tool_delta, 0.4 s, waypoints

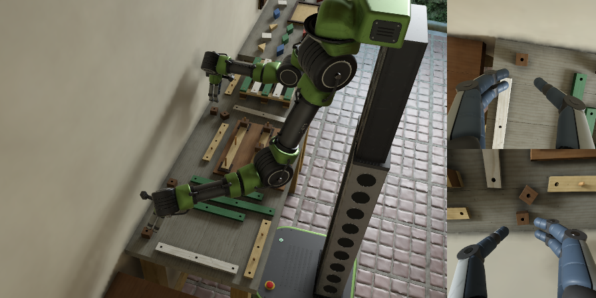R -30 1275 1653, 0 100 0, -27 0 -96, 42, tips 0 -30 145, 12 29 146, -12 29 147. L -230 1273 948, -34 93 9, 27 0 96, 41, tips 0 30 145, 12 -29 146, -12 -29 147. Base. Camera 2231, 0 70 71, 100 0 0

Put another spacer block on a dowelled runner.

R500503499500500500501t500500500i500500500m500499500 L499497501500499501499t500500500i500500500m500501500 B500502500
